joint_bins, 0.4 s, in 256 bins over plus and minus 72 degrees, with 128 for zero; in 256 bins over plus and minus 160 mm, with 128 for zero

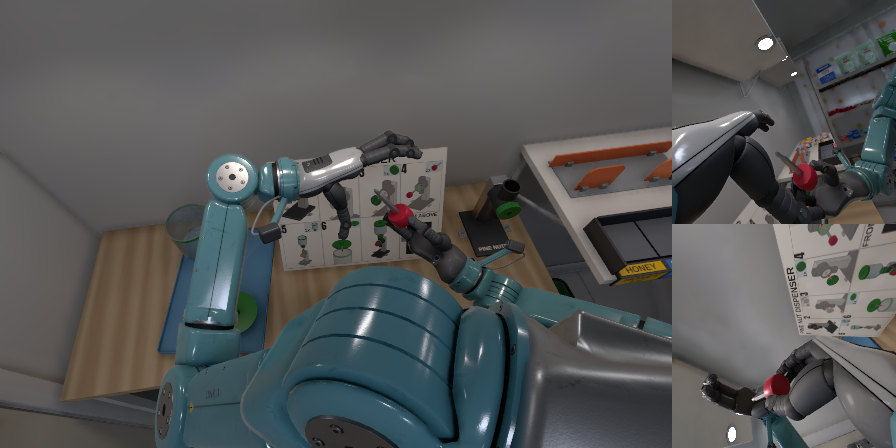R joints 41 -14 -101 47 -137 -48 -19, 316 273 350, -16 60 79, 46 75 -48, 29, tips 15 25 124, 21 69 125, 4 69 125. L joints -20 33 38 117 115 -76 -41, 305 310 398, 19 -71 -68, -65 43 -63, 96, tips 16 36 106, 21 -130 107, 4 -130 108. Torso joints 549. Base. Camera -25 243 836, 50 23 -84, 37 -93 -3

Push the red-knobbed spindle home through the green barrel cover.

127 135 129 137 129 132 124 37 128 130 127 128 126 127 128 128 128 126 134 140 123 133 122 131 255 128 124 132 128 132 132 128 133 132 128 128 128 128
